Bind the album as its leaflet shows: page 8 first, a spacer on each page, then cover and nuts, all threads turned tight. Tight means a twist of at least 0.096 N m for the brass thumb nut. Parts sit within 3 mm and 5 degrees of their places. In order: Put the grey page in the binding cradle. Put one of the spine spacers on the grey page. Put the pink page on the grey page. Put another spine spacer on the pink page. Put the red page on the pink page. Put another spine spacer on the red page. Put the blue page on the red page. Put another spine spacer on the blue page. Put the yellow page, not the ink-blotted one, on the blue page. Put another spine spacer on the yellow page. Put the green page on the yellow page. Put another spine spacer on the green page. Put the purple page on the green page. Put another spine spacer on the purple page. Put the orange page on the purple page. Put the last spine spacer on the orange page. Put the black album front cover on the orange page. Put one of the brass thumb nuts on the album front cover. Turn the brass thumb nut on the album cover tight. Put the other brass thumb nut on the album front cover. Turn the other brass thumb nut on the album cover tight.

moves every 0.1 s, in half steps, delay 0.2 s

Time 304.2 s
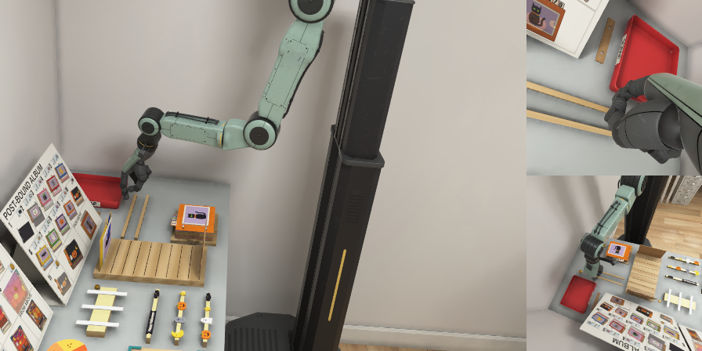C527 R431746676536593503410533527000t542593613i537631645m507548577r487545571e523669655

R413534493491470543500
R419532495490474539500
R436524499492480531500
R457518500495488521500
R477508501497494512500
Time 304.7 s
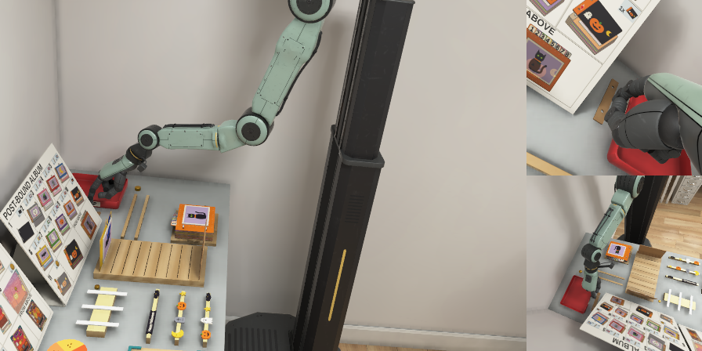C527 R407755674500600501400500499000t542593613i537631645m507548577r487545571e516667659

R494502501499498506500
hold
R502500500
hold
hold
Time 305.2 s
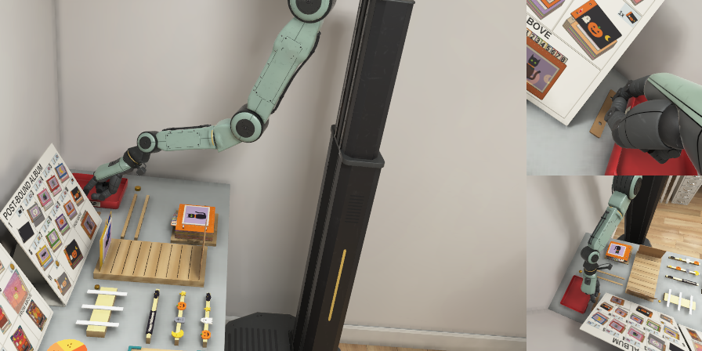C527 R404756674495600500400495497000t542593613i537631645m507548577r487545571e514666660

R500514500
R498528500
R498530500
R498524500
R500518498
R502512500
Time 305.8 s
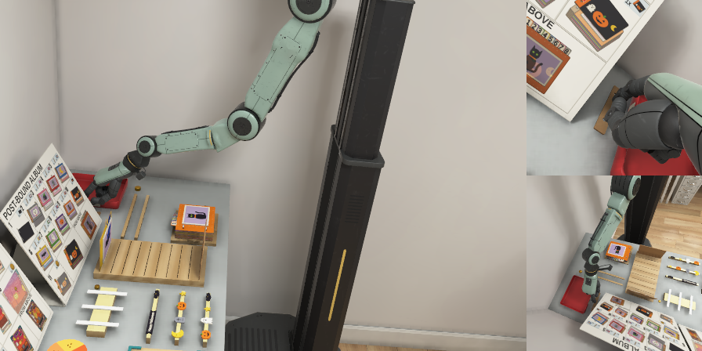C527 R404762674495600500400495497000t542593613i537631645m507548577r487545571e510665661

R511508505
R522504512
R531502516i499499501
R535502517
R538502513
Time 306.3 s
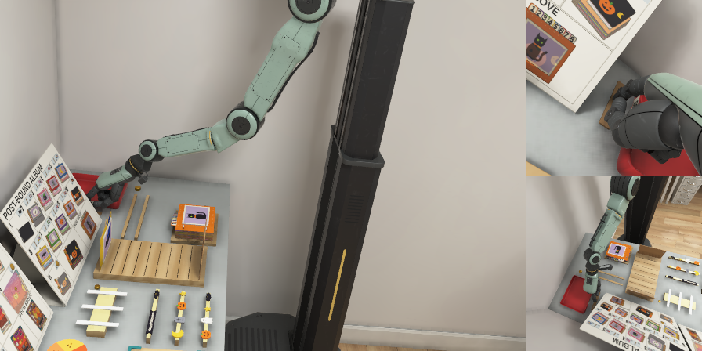C527 R407764675494600500400494497000t542593613i538633644m507548577r487545571e513666661

R540502512i499497501
R539502508
R540502504
R541502502i500498501
R539502501
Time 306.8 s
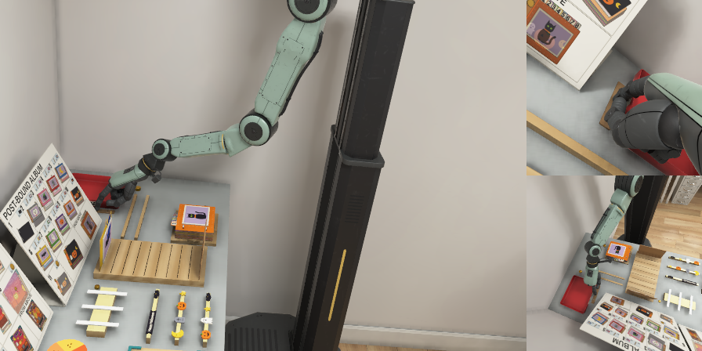C527 R418764679494600500400494497000t542593613i536632645m507548577r487545571e524669659

R534502502
R528500503
R516484502i500497501
R502464499
R476450488i501500500
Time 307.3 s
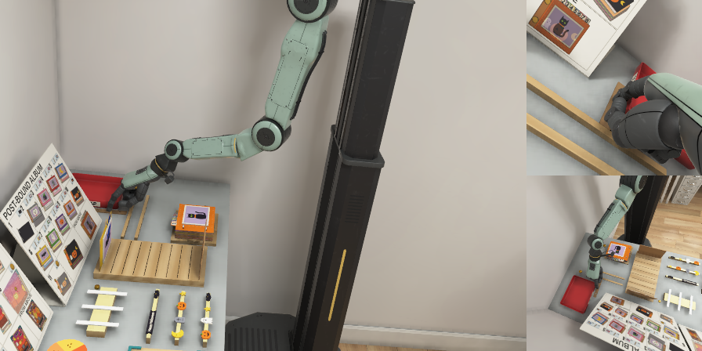C527 R426763679494600500400494497000t542593613i537631646m507548577r487545571e532670656

R458450477i500502499
R454464476i500502499
R462480480
R478490490
hold
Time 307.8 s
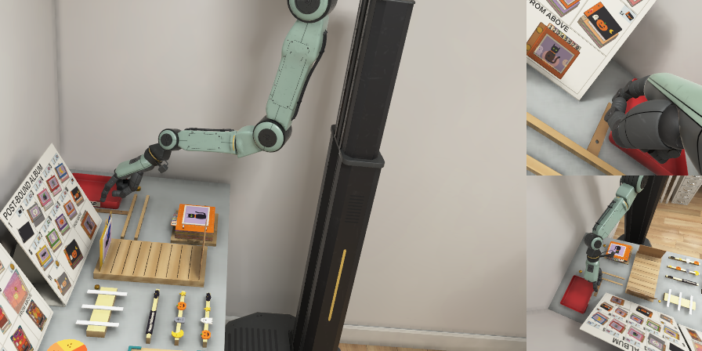C527 R418752675495600500400495497000t542593613i537631645m507548577r487545571e529670656

hold
hold
hold
Rt500498503i499500500
Rt498482518i495499501m500501502r500501500
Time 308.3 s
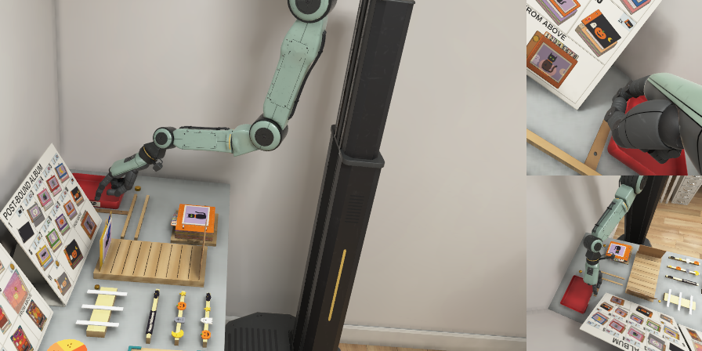C527 R417751674495600500400495497000t542593613i537632645m507548577r487545571e528670656

Rt492448536i490496503m500502506r500501502
Rt484417534i486494503m501502509r500502505
Rt484422518i489494502m501501507r500501505
Rt485445501i493496501m501502506r500502505
Rt491470494m500502504r500502504
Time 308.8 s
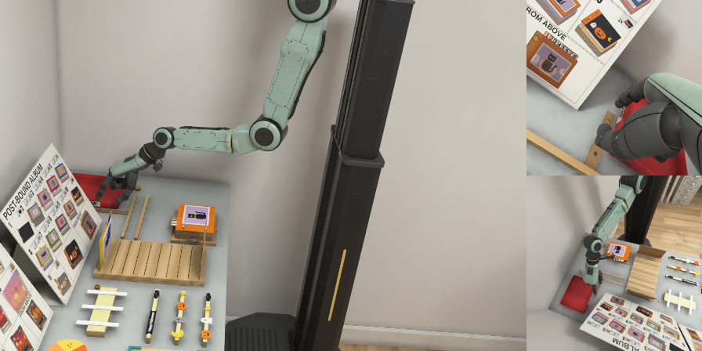C527 R417751674495600500400495497040t531530652i524627648m508550584r487546575e528670656

hold
Rt499493498
R500498500500494500500t500504501i500497501
R500496500502484500500t500510501i500494501
R500494500504474501500t500513501i500491501
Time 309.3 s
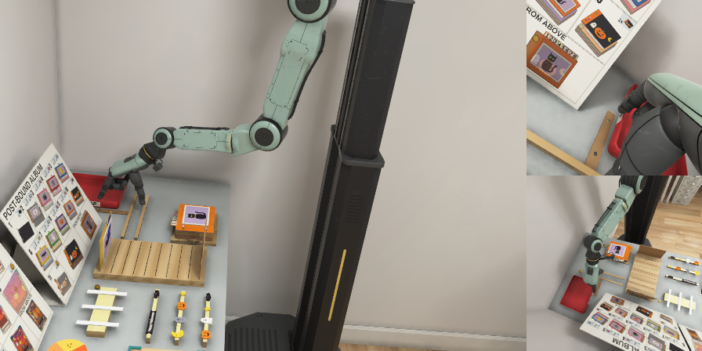C527 R417751674495600500400495496082t519487647i520625648m508552589r487548579e528670657

R498492500506462499500t500512500i500490501
R498490500506452499500t500511500i500490500
R500490500506448499500t500510500i500490500
R500490500506448501500t500509496i500489499
R500490498506448501500t501510488i500490493
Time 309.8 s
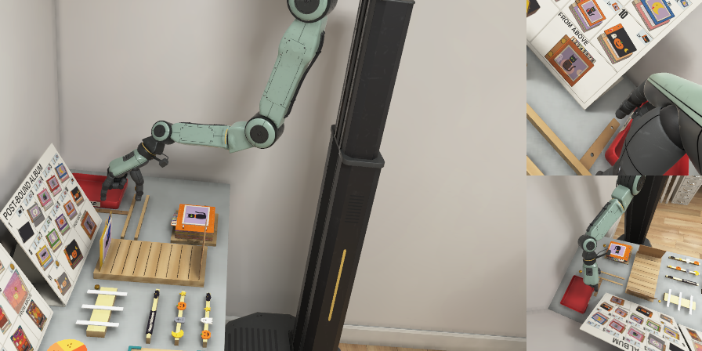C527 R416749674494600503408495462056t520506649i520610650m508552589r487548579e523669660

R500490498506448501500t501510484i500489488
R500488500505448503500i502491484
R502490500505448503500t501506490i502491487
R502492500505448503500t501507495i502491493
R500490500503448503500t501509497i501490498
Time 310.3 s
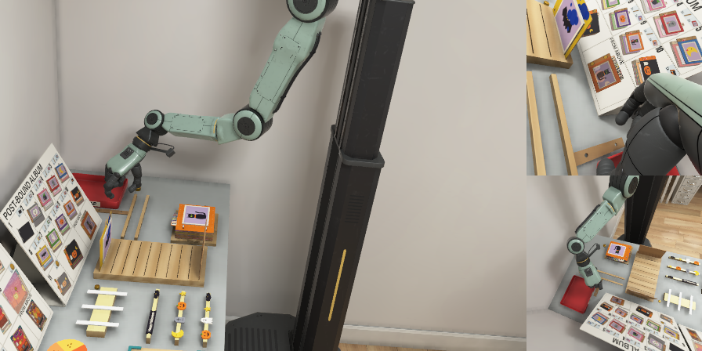C527 R416746674488599505438497422032t521520633i521592635m508552589r487548579e513665666

R500488502503448503500t501509499i501494499
R501490502503450503500i501495500
R502490500503452505500t500504500i500496500
R500490500503460505500t499500500i500497500
R500492500501470502500t500501500
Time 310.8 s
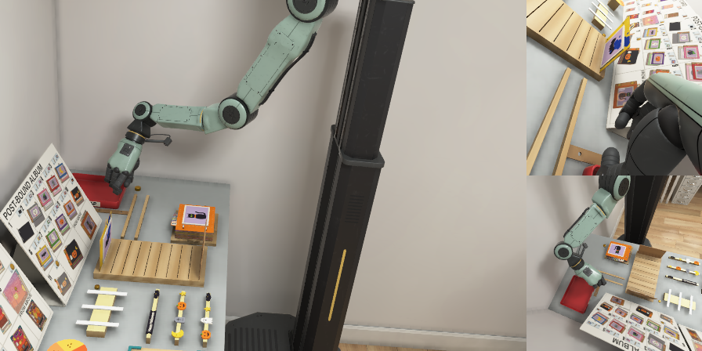C527 R416743674481598502483499401015t523532629i523580631m508552589r487548579e501659671

R500496500500482500500t500499500
Rt500501499i500497499m500500499r500500499
R502500500500498498500t500501500i500499500m500501500r500500501
Ri500499500r500500501
R500500500i500501500m500500501r500500501
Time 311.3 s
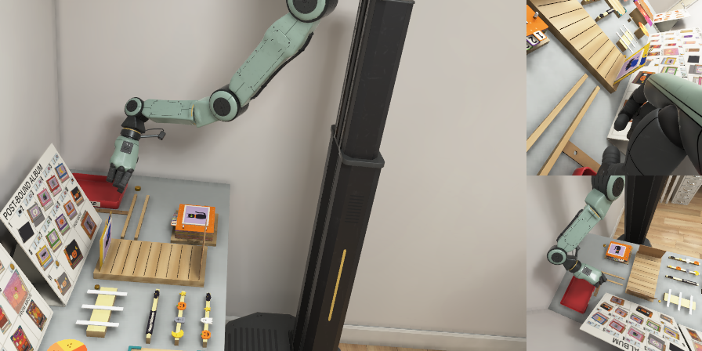C527 R416742674479598499503500400012t522533628i523577630m508552589r487548579e496657673

R500504500t500501500i500501500
R500518500e502518499
R500534500e502538499
R500544500e500544500
R498548500e498540501
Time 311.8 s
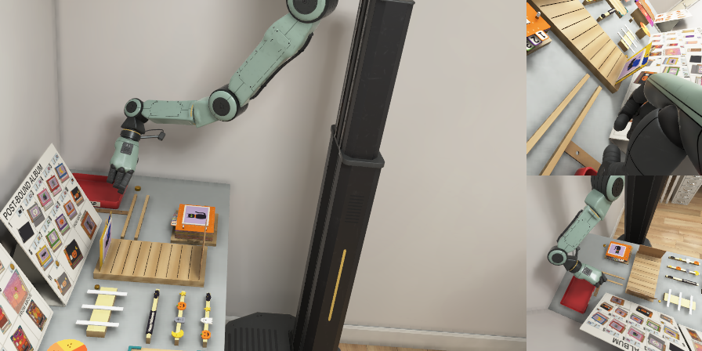C527 R417746674479598499503500400011t522535629i523578630m508552590r487548580e496661673

R498548500e498540501
R500538500e502544499
R500522500e507538498
hold
hold
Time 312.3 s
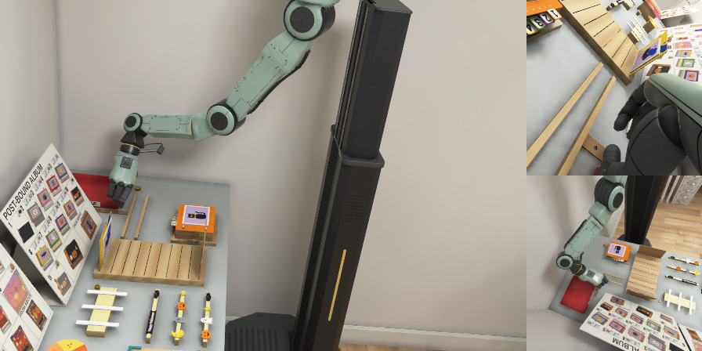C527 R416757674480598499503500400011t522535629i523578630m508552590r487548580e496672673

hold
hold
hold
R502512500500502500500
R504526501
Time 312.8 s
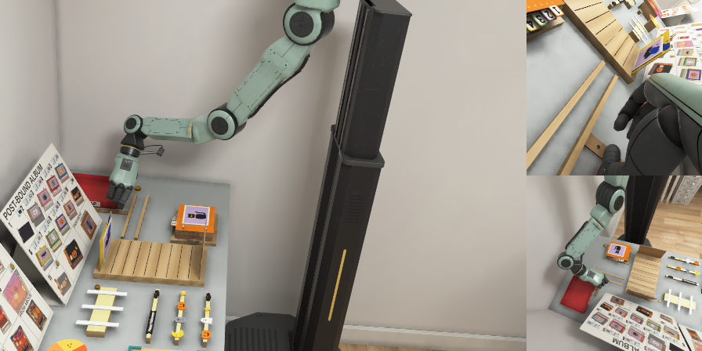C527 R416758674479598499503500400011t522535629i523578630m508552590r487548580e496672673

R504530501
R502528500
R502524500
R502518500
R500510500
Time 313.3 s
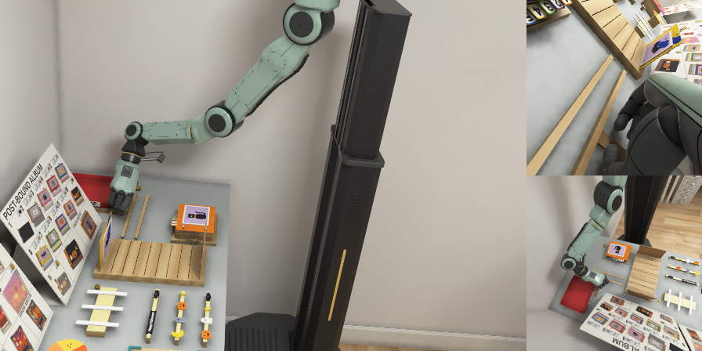C527 R417765674480598499502499400011t522535629i523578630m508552590r487548580e494670674

hold
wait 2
R500498500
R500494500
R500488500
R500478500
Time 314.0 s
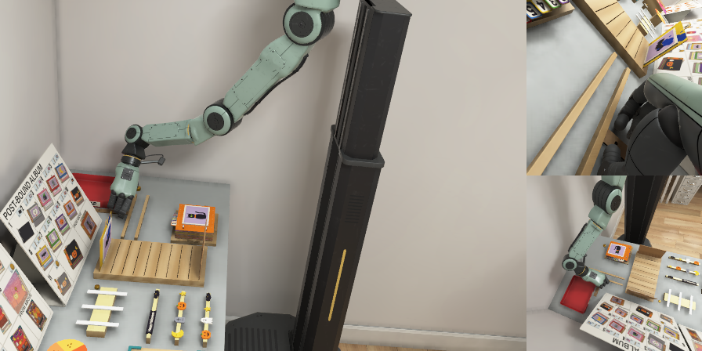C527 R417766674479598499502500400011t522535629i523578630m508552590r487548580e493670674

R500470500
R502468500
R500472500
R500484500
hold
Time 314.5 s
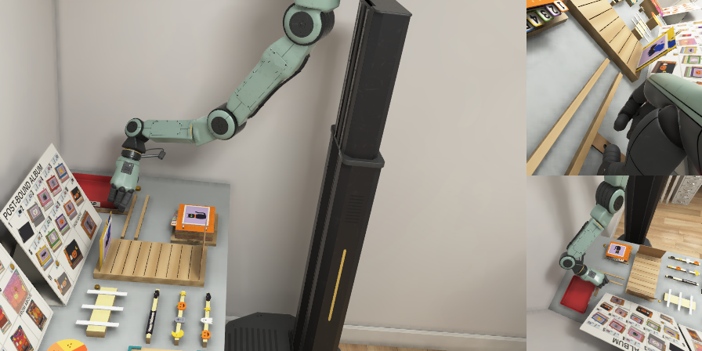C527 R417759674479598499502500400011t522535629i523578630m508552590r487548580e497673672

hold
R497496503500496502500
R495490505499492504500
R494488507499490506500
R497490505499492504500
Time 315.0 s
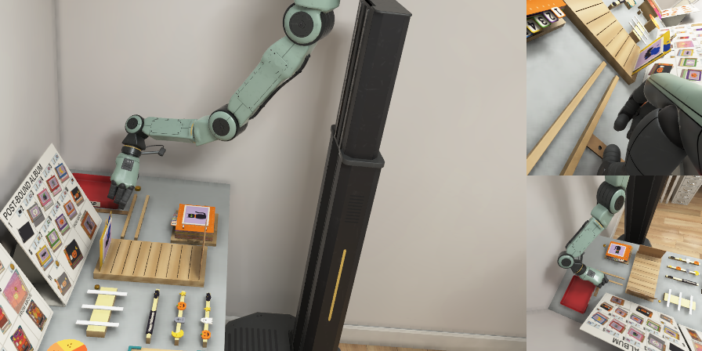C527 R416756675478598498505499400011t522535629i523578630m508552590r487548580e497672673

R499494504500496502500
hold
hold
hold
R501504496500502498500
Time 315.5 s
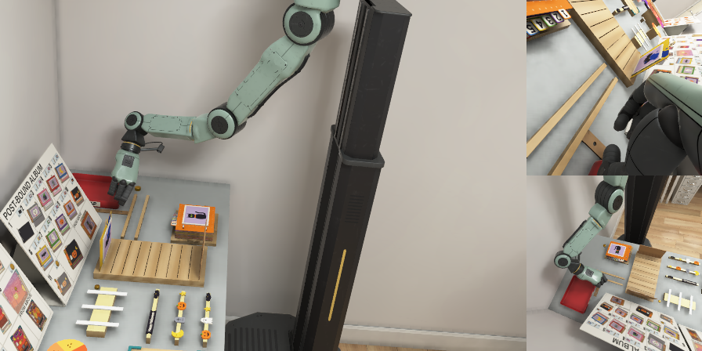C527 R416755675476597497509499400011t522535629i523578630m508552590r487548580e496672674

R503510495501506496500
R504512493501508496500
R504510493501508496500
hold
R502502499
hold
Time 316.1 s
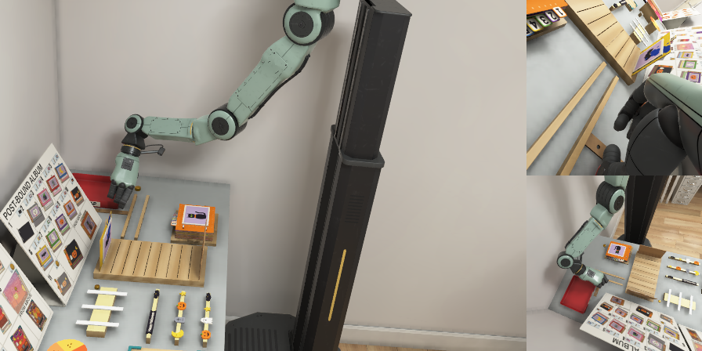C527 R417757674479598499504500400011t522535629i523578630m508552590r487548580e497673672

R500500500
hold
hold
R500512500
R500524500
R500530500
